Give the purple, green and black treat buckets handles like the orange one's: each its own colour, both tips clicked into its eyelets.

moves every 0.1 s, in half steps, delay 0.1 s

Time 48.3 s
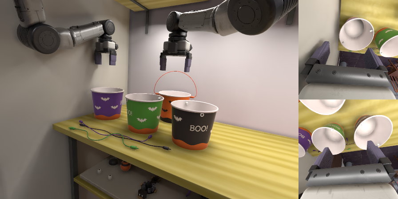C511 R529501412500600500586500449094e559462336 L444499462500600500586500449094e404477395

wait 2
L501498501e521504491
L501498504501500499500e546510481
L503500500e557510476
L500502497e549508478
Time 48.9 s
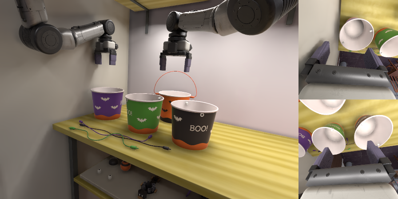C511 R529501412500600500586500449094e559462336 L444498463501600500586500449094e408478394

L497500497499500501500e527502488
Le510500496
hold
L500502500
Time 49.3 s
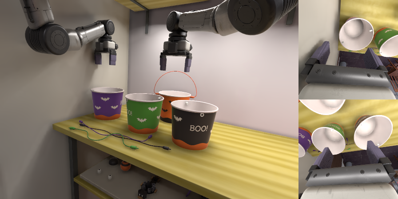C511 R529501412500600500586500449094e559462336 L444498462500600500586499449094e415479391

hold
hold
R496502493500500500460 L500502492501500501460
R492506480500500500460 L500506477501500501460
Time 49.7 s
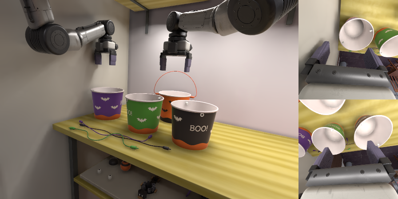C511 R529501412500600500586500449094e559462336 L444499462500600500586500449094e415479391

R481516454500500500460 L503518448500500500460
R470526429 L503528417
R458532404500500500460 L505536387500500500460
R453534390500500500460 L503540373500500500460
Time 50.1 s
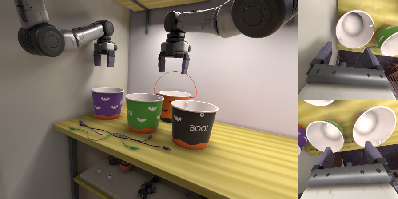C511 R525503404500600500586500449080e559465329 L444502453500600500586500449077e413482381

R450536387500500500460 L504540369500500500460
R451536389499500501464 L504538369499500501467
R450534387e498516416 L506536367
R452530386e498510416 L504536366
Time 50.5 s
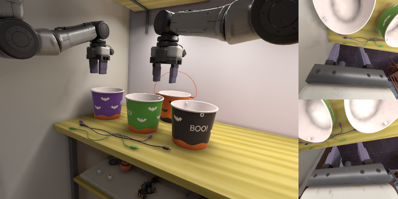C511 R517510384500600500586500449049e558471311 L445509429500600501586501449046e409485356

R452528386e493508415 L504534366
R449528386500500500500e488504415 L504532366
R449530386e488502418 L506532367
R453532390 L504534371
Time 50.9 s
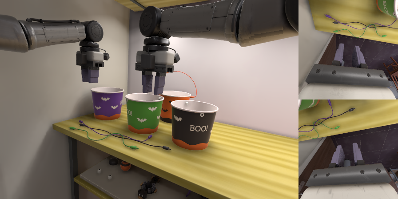C511 R505517357500600500586500449026e557472293 L446517398499600500586501449026e403480329

R458544404 L504546388
R466556424 L503558411
R480562456 L503560448
R493554484 L500554480
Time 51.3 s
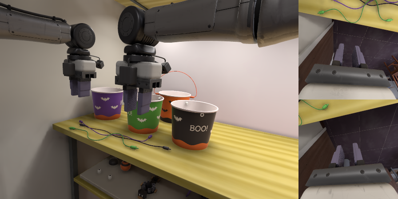C511 R496526336500600500586500449026e554472279 L447526374499600500586501449026e397471310

R500536500 L500536500
R501518501 L500518503
hold
hold
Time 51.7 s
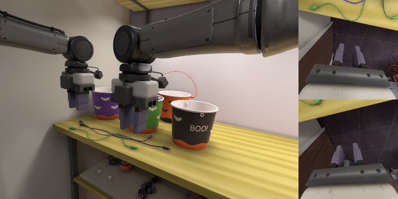C511 R496534334500600500586500449026e552473277 L447534372499600500586501449026e397471310

hold
hold
R500490500e503488506 L500490500e501488499
R500474500e503472506 L500474500e501472499
R501458501e503458503 L500458500e500458497
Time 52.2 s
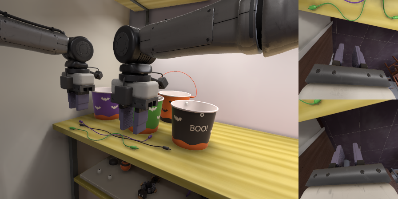C511 R496534334500600500586500449026e552472277 L447534372499600500586501449026e397470310

R500448500e500456500 L500448500e500454497
R500446500e501456499 L500446500e500454497
R500452500e500456500 L500452500e499456499
R500456500e500456500 L500458500e499456499
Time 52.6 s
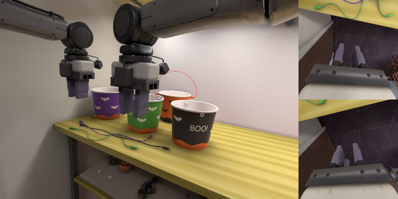C511 R496523334500600500586500449026e553463277 L447523372499600500586501449026e397461309

R500462500e499458501 L500462500e500456500
R500472500e499460501 L500472500e500460503
hold
hold
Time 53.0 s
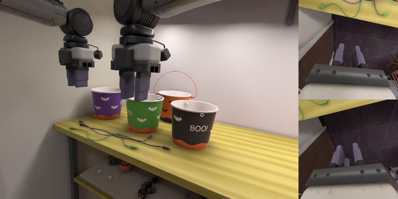C511 R496515334500600500586500449026e552454277 L447516372499600500586501449026e397453310

hold
hold
hold
B500500501
B503500508
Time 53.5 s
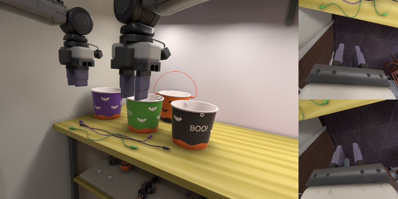C511 R496515334500600500586500449026e552454277 L447515372499600500586501449026e397452310

B506500520
B510500534
B514500546
B518499556
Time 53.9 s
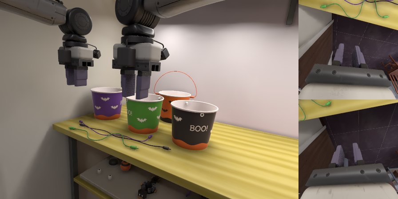C511 R496515338500600500588500453026e556453285 L446515373499600500588501453026e398452309

B521498566
B523497573
B524496578
B525494580
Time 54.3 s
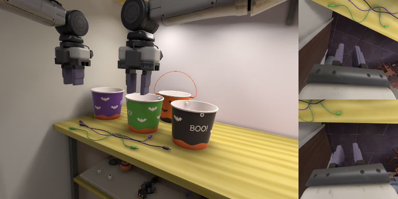C511 R497515350500600500595500467026e565454310 L442515377499600500594501467026e406452306

B525492580
B524491578
B522491574
B519491567
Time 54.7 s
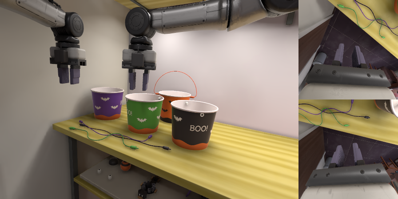C511 R496515370500600500600500493026e572454344 L436515381500600500600500493026e418452303

B516491559
B513492549
B509494538
B506496525
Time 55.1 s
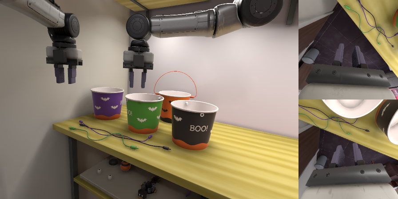C511 R494515380500600500600500509026e573454370 L433515382499600500600501509026e429452302

B503498512
hold
hold
hold
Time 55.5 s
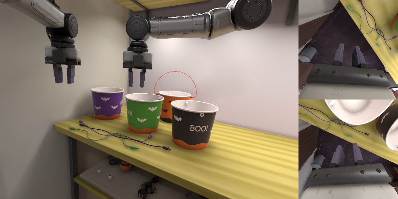C511 R493515384500600500599500515026e573454376 L432515382499600500599501515026e432452302

hold
R500502503500494500500 L499500499
R500504506500486497500 L494500494
R498510516502468493500 L485500487
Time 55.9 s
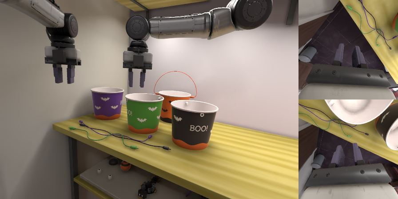C511 R493515384500600500599500516026e573453377 L432515382499600500599501515026e432452302

R495516524503450489500 L476500481
R494522534506432486500 L468500475
R494524539510422485500 L465500472
R496524540512422486500e475494563 L465500470
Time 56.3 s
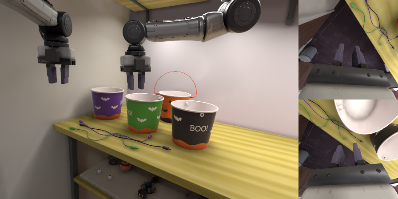C511 R492518388505600502591494541026e569454384 L428515379499600500599501515026e429451299

R495522535512430489500e478492558 L469500474501500499500
R495516527509448492500 L478500480
R495510518506462494500 L483500486
R497506511503478497500 L490500493
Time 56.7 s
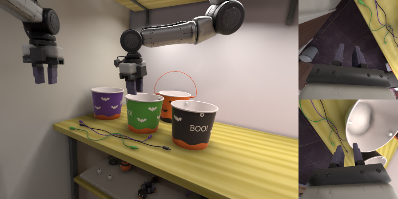C511 R491523396510598516554481582026e564453395 L421515373500600500599500515026e425448294

R498504507503490500500 L496500496
hold
hold
R501500499500500500500
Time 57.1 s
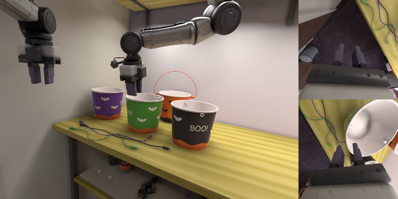C511 R490524398509598519544479587026e563453397 L420515372500600500599500515026e424448293

hold
hold
hold
R499508501
R500520503
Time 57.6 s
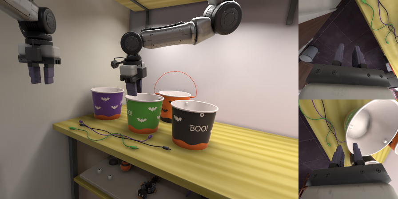C511 R491524398509598519544479587026e563453397 L420515372500600500599500515026e424448293

R501540504
R504552507499500499500
R503550509
R503540509
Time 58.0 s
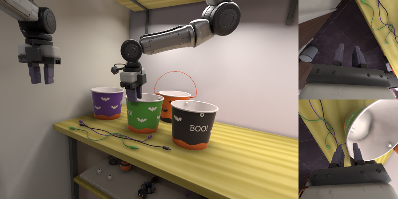C511 R491531399510598519544479587026e561454396 L420515372500600500599500515026e424448293

R501526504
R503514503 L500500500
hold
hold
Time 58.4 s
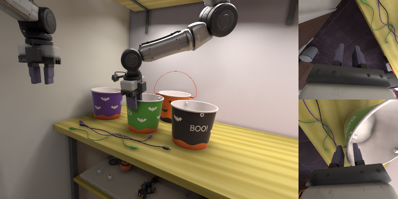C511 R491537400510598518544479587026e559455395 L420515372500600500599500515026e424448293

R500500500500500500497
hold
hold
hold
R500500500500500500497
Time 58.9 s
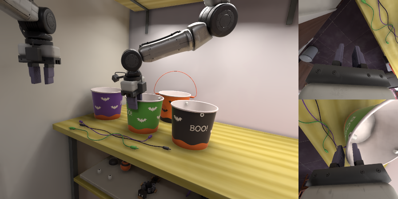C511 R491538400510598518544479587023e559455395 L420515372500600500599500515026e424448293

hold
R500500500500500500497
hold
R500500500500500500497
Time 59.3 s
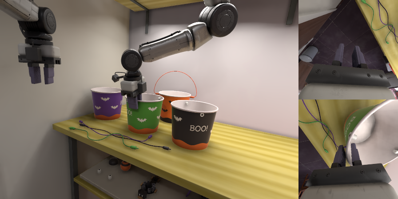C511 R491538400510598518544479587018e559455395 L420515372500600500599500515026e424448293

hold
R500500500500500500497
hold
R500500500500500500497
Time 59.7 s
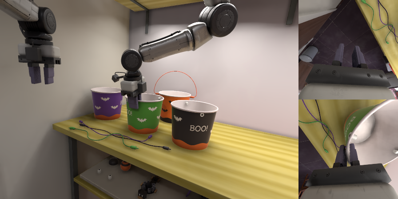C511 R491538400510598518544479587012e559455395 L420515372500600500599500515026e424448293

hold
R500498500500500500497
hold
hold
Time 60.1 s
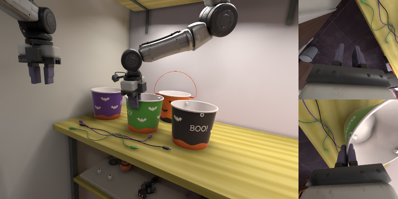C511 R491537400510598518544479587006e559455395 L420515372500600500599500515026e424448293

hold
R499496501
R496492504500502500508
R480488511500508500500
R463490519500516500500e469508511
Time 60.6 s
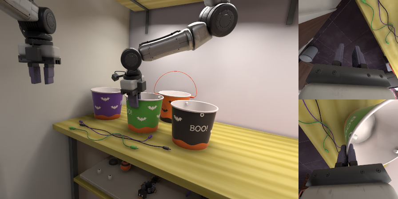C511 R491536400510598518545479587005e559455396 L420515372500600500599500515026e424448293

R450494526500522500500
R446498530500524500500
R447500529500524500500
R451500527500522500500
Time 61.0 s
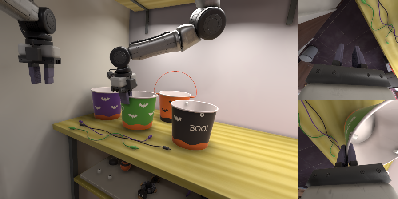C511 R481535406513598516558479579006e551457397 L420515372500600500599500515026e424448293

R464506520500516500500
R479512512501510501500
R491512505
R499506501500502500500
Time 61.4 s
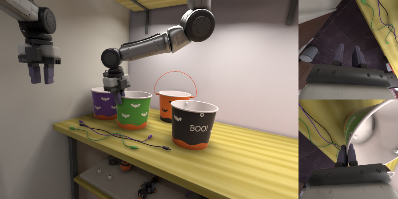C511 R474537409514598515566479572006e543459397 L420515372500600500599500515026e424448293

hold
R500502500
hold
R500500500
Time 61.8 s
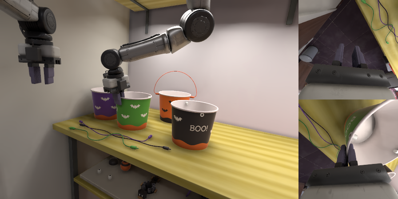C511 R474538410514598515567479572006e542459397 L420515372500600500599500515026e424448293

R500500500500500500520
hold
R500500500
hold
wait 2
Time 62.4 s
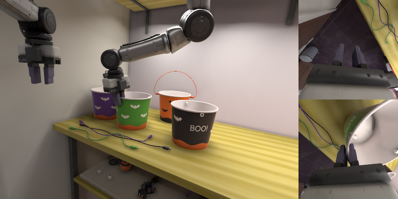C511 R474538409514598515567479572014e542459397 L420515372500600500599500515026e424448293

hold
hold
hold
Le480504500
Le460506499
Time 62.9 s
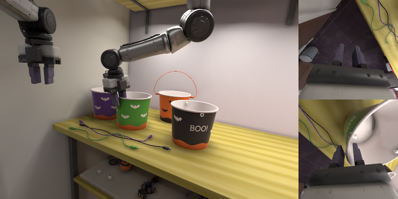C511 R474538409514598515567479572026e542459397 L420515372500600500599500515026e424448293

Le450506500
R500496500 Le460502502
R500488500 L500502500500496500500
R500466500 L501502501500488500500
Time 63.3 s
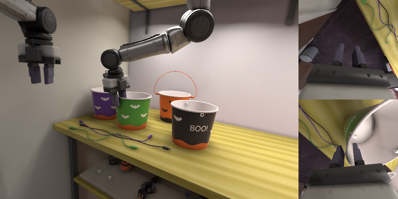C511 R474537409514598515567479572026e542459397 L420515372500600500599500515026e415449293

R503432500e525490518 L501504501500476500500
R516416485497494503500e545484515 L498506513500456500500
R539426454494482506500e569480503 L496510534500430500500
R560450418490470507500e584478486 L503512558500412500500e578524561
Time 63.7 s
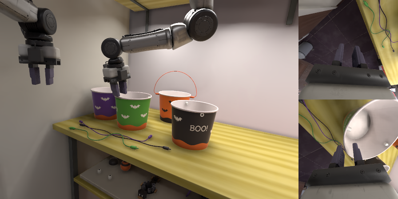C511 R475525409513598514566480573026e547457399 L419516373500600500595500532026e421449294

R567478391487462510500e584480475 L514512578500406500500e544536577
R555504378484458510500e569484468 L522518590500410500500e514540584
R538528375483460508500e540494464 L539532590500416500500e508538586
R522556390484464507500 L548560579500430500500e501534582
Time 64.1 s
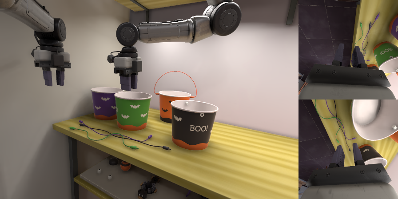C511 R487520389504600508547491588026e563453395 L422519388500600500557500582026e431455308

R510592424490474504500 L541594557500450500500e498526574
R501616455494484503500 L526616533500470500500e476524562
R498618477496492501500 L514618514500486500500e469520552
R499602490 L503604503e475516543
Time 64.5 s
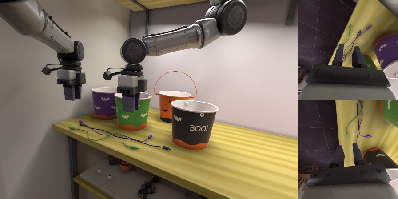C511 R490533372500600501529499596026e562456389 L429534400500600499523501597026e430461324

R500578497 L500578500e488508534
R501552499 L499552499501500499500e492504524
R500528500 L499530499e497502514
R500512500 L500514500e497502506
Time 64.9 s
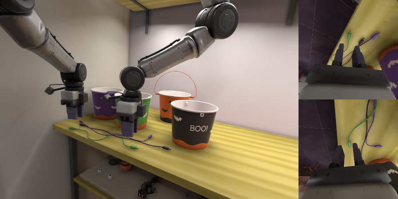C511 R490554370500600500527500596026e554460385 L430554401500600499519500598026e427464332

hold
L500500500
hold
hold
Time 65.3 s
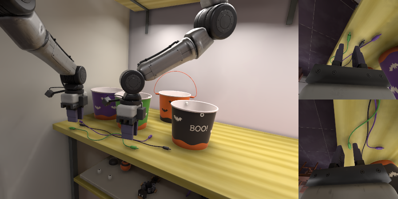C511 R490556370500600500527500596026e553460385 L430556401500600500519500598026e426464333

hold
R500508503500502500500 L500506500
R500518503500508500500 L500516500500498500500
R500530503500516500500 L500530500501496501500
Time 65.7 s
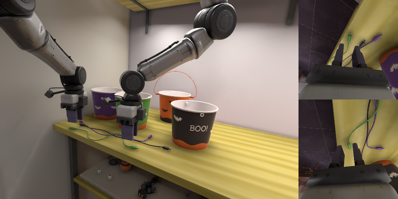C511 R490556370500600500528500596026e553460385 L430556401500600500519500598026e426464333

R501540504500520500500 L501540501501494501500
R501540504500514500500 L501540499
R499532501 L500532500
R500520500 L499520499
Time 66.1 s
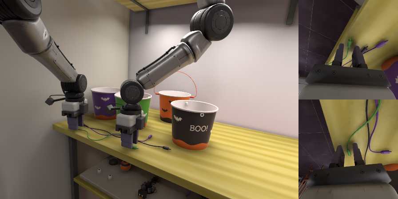C511 R490564371500600500539500592026e549462382 L431564401500600500516500599026e426465338

R500512500 L500510500
hold
R500502500 L500502500
hold
hold
